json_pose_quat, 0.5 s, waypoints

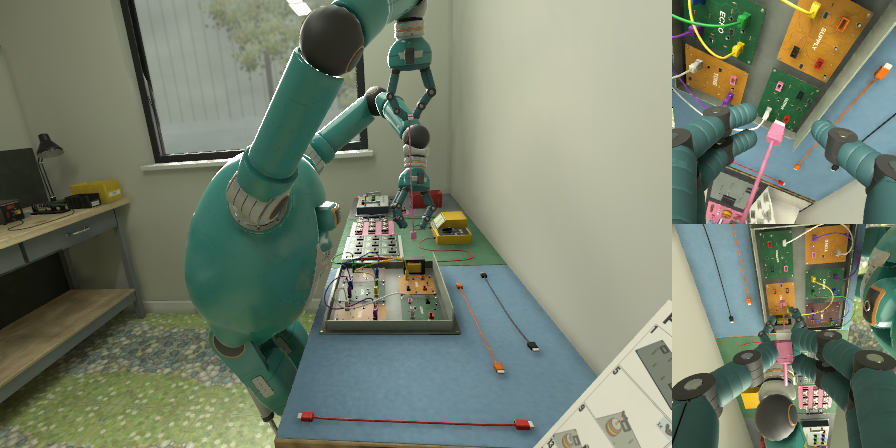R 373 -76 493, 0 15 -99, -100 3 0, 9, tips 0 -13 145, 12 13 146, -12 13 146. L 383 32 203, -8 -34 -94, 93 31 -19, 42, tips 0 30 145, 12 -29 146, -12 -29 147. Base. Camera 305 -937 501, -13 95 -28, 99 11 -8
{"right": {"position": [0.373, -0.076, 0.493], "rotation": [0.054, -0.694, 0.716, 0.053], "gripper": 0.009, "thumb": [0.000, -0.013, 0.145], "index": [0.012, 0.013, 0.146], "middle": [-0.012, 0.013, 0.146]}, "left": {"position": [0.383, 0.032, 0.203], "rotation": [0.063, 0.564, 0.807, -0.164], "gripper": 0.042, "thumb": [0.000, 0.030, 0.145], "index": [0.012, -0.029, 0.146], "middle": [-0.012, -0.029, 0.147]}, "base": [0.000, 0.000, 0.000]}

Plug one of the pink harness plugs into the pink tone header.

{"right": {"position": [0.373, -0.076, 0.494], "gripper": 0.000, "thumb": [0.000, -0.003, 0.141], "index": [0.012, 0.005, 0.143], "middle": [-0.012, 0.004, 0.143]}, "left": {"gripper": 0.041, "thumb": [0.000, 0.029, 0.145], "index": [0.012, -0.028, 0.146], "middle": [-0.012, -0.028, 0.147]}}
